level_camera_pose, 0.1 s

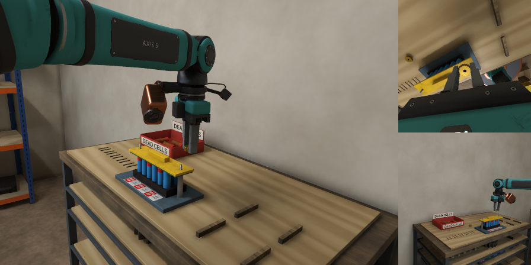R -13 223 687, 0 100 1, 44 1 -90, 25. Base. Camera 377, 1 26 97, 100 -5 0
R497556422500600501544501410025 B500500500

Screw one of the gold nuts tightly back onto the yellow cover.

R492555417500600500573500432014
